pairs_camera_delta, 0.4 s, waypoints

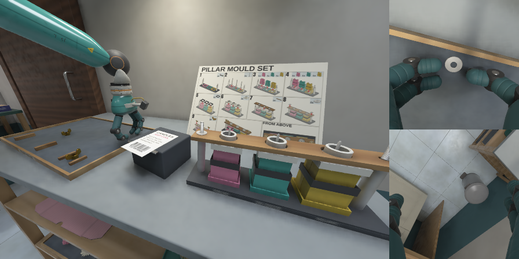R 400 -36 -163, 0 93 37, -42 -34 84, 126, tips 0 -75 146, 12 74 147, -12 74 147. L -229 26 466, 0 93 37, -22 36 -91, 27, tips 0 23 129, 12 -22 131, -12 -22 131. Base. Head 40 22. Camera 222, 0 -93 -37

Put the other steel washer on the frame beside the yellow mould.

R: position x=+0 y=+0 z=+0 | L: position x=+1 y=+15 z=+7 grip=+1 thumb thumb_x=+0 thumb_y=+0 thumb_z=+0 index index_x=+0 index_y=+0 index_z=+0 middle middle_x=+0 middle_y=+0 middle_z=+0 | base forward=+0 left=+0 turn_left=+0.0
